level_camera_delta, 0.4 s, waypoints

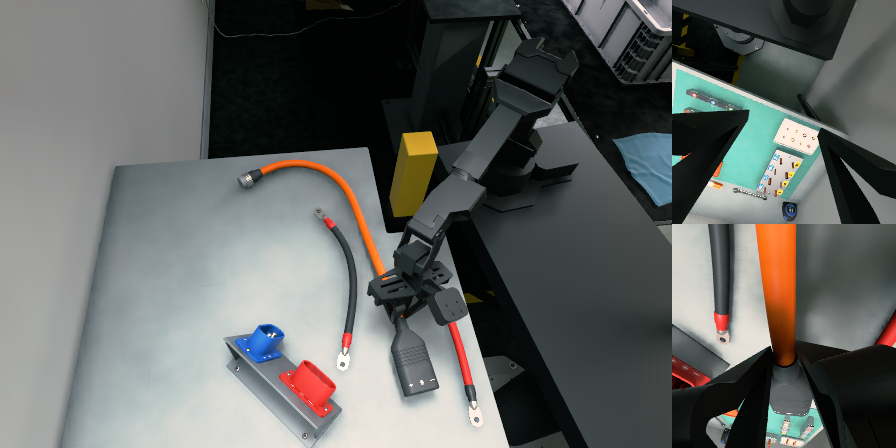R 132 768 301, -10 94 -34, 88 24 41, 21. L 430 535 -261, 0 100 -1, 28 -1 -96, 66. Camera 835, 2 84 55, 100 -2 0

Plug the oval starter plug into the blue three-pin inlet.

R484457509496509521491 L500500500
